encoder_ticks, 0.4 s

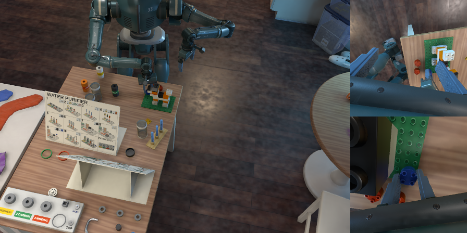R joints 64 8 -92 97 -124 87 81, 373 51 27, 13 2 -99, 15 -99 0, 30. L joints 72 68 -57 127 95 -107 -66, 346 277 242, 0 0 -100, 83 -57 0, 110. Torso joints 376. Base. Camera 1680 146 1567, -58 4 -81, 1 100 4
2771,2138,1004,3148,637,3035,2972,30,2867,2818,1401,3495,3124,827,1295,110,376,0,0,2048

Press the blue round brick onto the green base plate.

2771,2140,1006,3148,644,3035,2969,42,2868,2818,1402,3495,3125,826,1295,110,376,0,0,2048
